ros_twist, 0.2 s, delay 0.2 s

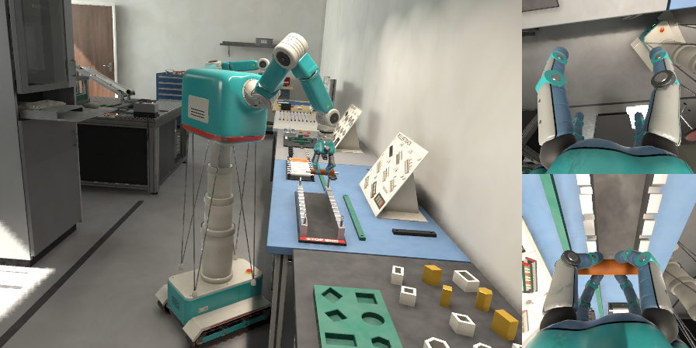R 125 -561 137, 1 0 -100, -10 100 0, 29, tips 0 -21 122, 20 0 122, 0 21 122, -22 0 122. L 472 338 295, 0 0 -100, 0 -100 0, 126, tips 0 73 123, 73 0 123, 0 -73 123, -73 0 123. Base. Camera -1014 -1677 559, 58 77 -27, 81 -59 6

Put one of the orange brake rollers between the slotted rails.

right_twist: {linear: {x: -0.060, y: -0.038, z: -0.083}, angular: {x: 0.00, y: 0.00, z: 0.00}}
right_gripper: {position: 0.014}
right_thumb: {thumb_x: 0.000, thumb_y: 0.000, thumb_z: 0.000}
right_index: {index_x: 0.000, index_y: 0.000, index_z: 0.000}
right_middle: {middle_x: 0.000, middle_y: 0.000, middle_z: 0.000}
right_ring: {ring_x: 0.000, ring_y: 0.000, ring_z: 0.000}
left_twist: {linear: {x: 0.000, y: 0.000, z: 0.000}, angular: {x: 0.00, y: 0.00, z: 0.00}}
left_gripper: {position: 0.126}
left_thumb: {thumb_x: 0.000, thumb_y: 0.000, thumb_z: 0.000}
left_index: {index_x: 0.000, index_y: 0.000, index_z: 0.000}
left_middle: {middle_x: 0.000, middle_y: 0.000, middle_z: 0.000}
left_ring: {ring_x: 0.000, ring_y: 0.000, ring_z: 0.000}
cmd_vel: {linear: {x: 0.000, y: 0.000}, angular: {z: 0.00}}
